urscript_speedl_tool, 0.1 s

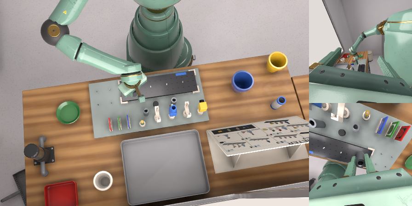R -79 1241 436, -1 100 0, -77 0 -64, 24. L 314 845 693, -95 7 -30, -25 42 87, 110. Base. Camera 1367, 1 96 30, 100 -1 0

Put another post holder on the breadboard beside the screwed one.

speedl(in_tool([0.032, -0.207, 0.050, -0.03, 0.00, -1.25]), a=5) # right
rq_move(254) # right
speedl(in_tool([0.000, 0.000, 0.000, 0.00, 0.00, 0.00]), a=5) # left
rq_move(0) # left
set_base([0.000, 0.000, 0.00])
